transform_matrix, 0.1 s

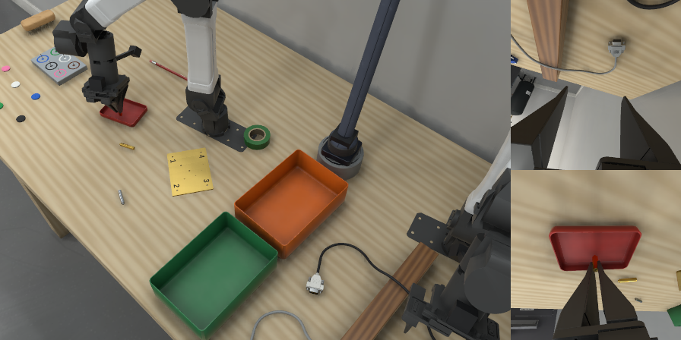R 158 -517 29, 30 14 -94, -38 93 1, 7. L 324 305 126, 58 -2 -81, -2 100 -3, 75. Camera 660 209 856, -50 -33 -80, -54 84 -1
right matrix: -0.877 -0.378 0.298 0.158 -0.353 0.926 0.136 -0.517 -0.328 0.014 -0.945 0.029; gripper: 0.007
left matrix: -0.812 -0.019 0.584 0.324 -0.034 0.999 -0.016 0.305 -0.583 -0.033 -0.812 0.126; gripper: 0.075

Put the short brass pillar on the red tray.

right matrix: -0.875 -0.378 0.301 0.158 -0.354 0.926 0.133 -0.516 -0.329 0.010 -0.944 0.026; gripper: 0.028
